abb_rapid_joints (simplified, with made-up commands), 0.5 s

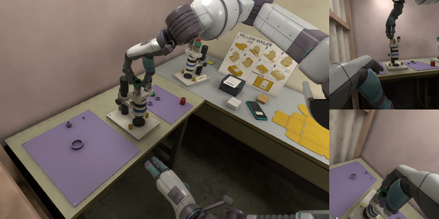R joints 130 53 -98 127 58 -78 78, 675 -143 263, 4 -1 -100, 100 0 4, 23, tips 22 36 153, 34 80 155, 9 79 154. L joints 1 12 -12 141 28 -42 9, 458 18 31, 32 -60 -73, -89 9 -46, 119, tips 21 14 152, 30 -130 154, 6 -130 154. Torso joints 420. Base. Camera 402 366 636, 22 -72 -65, -91 -39 13
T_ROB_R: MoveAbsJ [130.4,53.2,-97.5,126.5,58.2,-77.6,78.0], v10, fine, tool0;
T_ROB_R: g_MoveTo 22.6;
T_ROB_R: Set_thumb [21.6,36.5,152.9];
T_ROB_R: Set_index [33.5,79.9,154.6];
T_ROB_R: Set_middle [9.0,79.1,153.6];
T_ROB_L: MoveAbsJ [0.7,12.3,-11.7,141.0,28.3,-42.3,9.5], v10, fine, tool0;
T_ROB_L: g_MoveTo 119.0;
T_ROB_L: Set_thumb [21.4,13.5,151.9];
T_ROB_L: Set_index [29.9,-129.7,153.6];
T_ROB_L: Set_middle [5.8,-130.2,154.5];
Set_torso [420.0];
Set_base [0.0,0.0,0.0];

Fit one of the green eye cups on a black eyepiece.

T_ROB_R: MoveAbsJ [130.4,53.0,-97.4,126.5,58.3,-78.1,78.6], v10, fine, tool0;
T_ROB_R: g_MoveTo 26.4;
T_ROB_R: Set_thumb [21.5,34.4,153.0];
T_ROB_R: Set_index [33.8,82.0,154.5];
T_ROB_R: Set_middle [9.1,81.2,153.6];
T_ROB_L: Set_thumb [21.3,13.5,151.9];
T_ROB_L: Set_index [30.0,-129.6,153.6];
T_ROB_L: Set_middle [5.8,-130.1,154.5];
Set_base [0.1,0.1,0.0];
